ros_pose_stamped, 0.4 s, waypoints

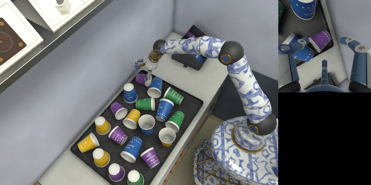R 617 -302 122, 37 -13 -92, 19 -96 21, 92, tips 0 -55 146, 47 27 146, -47 27 146. Base. Camera 439 492 1111, 16 -54 -83, -98 -17 -7
pose: {position: {x: 0.6175, y: -0.3019, z: 0.1221}, orientation: {x: 0.973, y: 0.113, z: 0.182, w: 0.087}}
gripper: {position: 0.0922}
thumb: {thumb_x: 0.0000, thumb_y: -0.0547, thumb_z: 0.1463}
index: {index_x: 0.0467, index_y: 0.0268, index_z: 0.1464}
middle: {middle_x: -0.0466, middle_y: 0.0270, middle_z: 0.1459}
base: {forward: 0.0000, left: 0.0000, turn_left: 0.000}

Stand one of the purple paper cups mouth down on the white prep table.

pose: {position: {x: 0.6261, y: -0.3042, z: 0.0924}, orientation: {x: 0.973, y: 0.104, z: 0.186, w: 0.089}}
gripper: {position: 0.0927}
thumb: {thumb_x: 0.0000, thumb_y: -0.0549, thumb_z: 0.1463}
index: {index_x: 0.0470, index_y: 0.0270, index_z: 0.1464}
middle: {middle_x: -0.0469, middle_y: 0.0271, middle_z: 0.1459}
